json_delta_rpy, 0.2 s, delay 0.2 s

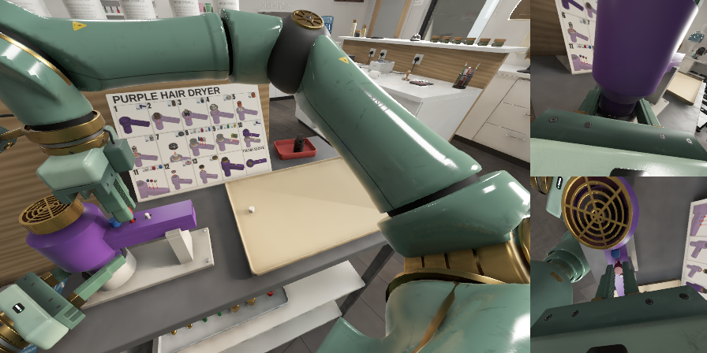R 500 -25 173, -1 0 -100, 93 -36 -1, 15. L 532 43 66, 40 -91 -8, -92 -40 0, 53. Base. Head -42 39. Camera 191 -57 409, 58 -52 -62, -67 -75 0

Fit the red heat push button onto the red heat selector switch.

{"right": {"position": {"x": -0.1, "y": -0.2, "z": -9.2}, "grip": 0.07}, "left": {"grip": 0.40}}
